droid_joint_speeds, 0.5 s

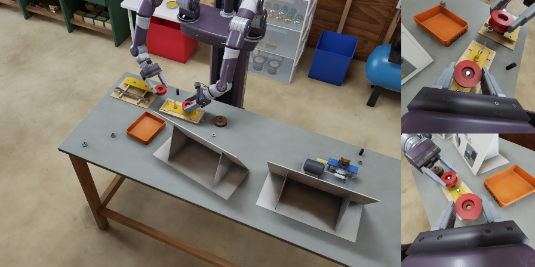R joints 15 36 40 82 -94 -53 -154, 520 -130 117, 38 72 -58, 89 -46 0, 58. L joints 0 33 63 56 -93 -46 -143, 528 29 74, 29 -72 -63, -93 -38 0, 59. Torso joints 782. Base. Camera 1755 644 1452, -60 -26 -76, -41 91 1

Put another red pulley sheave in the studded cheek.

[0.00, 0.00, 0.00, 0.00, 0.00, 0.00, 0.00, 0.49, 0.00, 0.08, 0.01, -0.06, 0.03, 0.00, -0.06, 0.48, 0.000, 0.000, 0.000, 0.000]
